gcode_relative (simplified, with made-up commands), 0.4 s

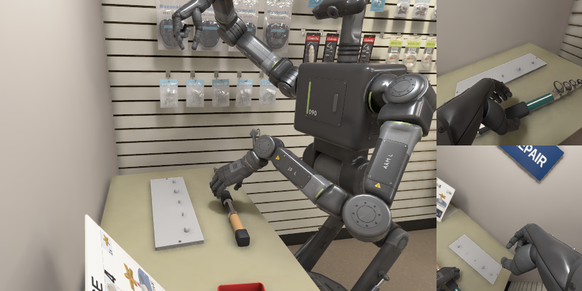R 469 -175 1316, -1 8 -100, 100 0 -1, 11, tips 15 28 124, 15 65 126, 6 43 74, -10 40 66, -21 39 59. L 365 -97 862, -11 -40 -91, -96 27 0, 50, tips 15 -15 124, 21 -80 125, 4 -80 126, -13 -80 122, -28 -82 109. Base. Camera 750 646 1285, -40 -86 -31, -91 42 2

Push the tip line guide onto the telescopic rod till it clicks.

T1 G91 G1 X0.2 Y0.1 Z0.0
T2 G91 G1 X-17.6 Y24.0 Z69.3 A0.0 B0.0 C0.0 S50.3
